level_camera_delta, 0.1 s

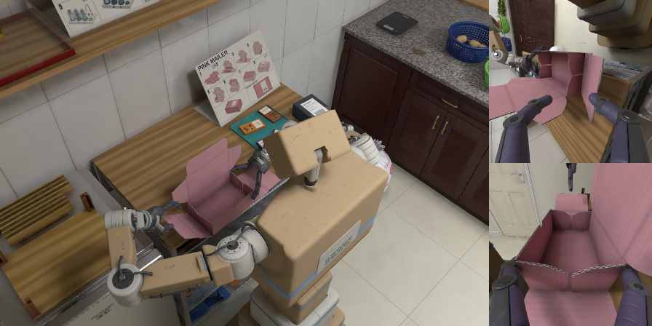R -18 1425 1154, -66 38 -65, -70 0 72, 126, tips 0 -81 142, 0 81 142. L -242 1326 934, 50 67 55, -41 74 -53, 57, tips 0 37 146, 0 -37 146. Base. Camera 1484, 0 75 67, 100 0 0

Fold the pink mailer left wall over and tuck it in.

R500500500500500500499t500501501i500498501 L483528474502486476499t500500500i500500500 B500500500
